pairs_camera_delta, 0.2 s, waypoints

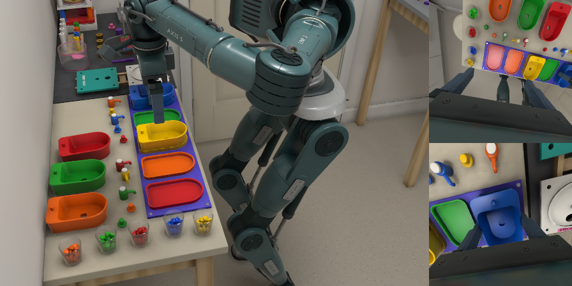R -192 -151 1401, 0 77 63, -23 -62 75, 79. L -124 -87 970, 0 78 63, -23 -61 76, 110. Base. Camera 801, 0 -78 -63

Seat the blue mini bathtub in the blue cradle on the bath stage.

R: position x=+0 y=+1 z=+1 rotation rx=-0.1 ry=+0.0 rz=+0.0 grip=+15 | L: position x=+0 y=+0 z=+0 | base forward=+0 left=+0 turn_left=+0.0
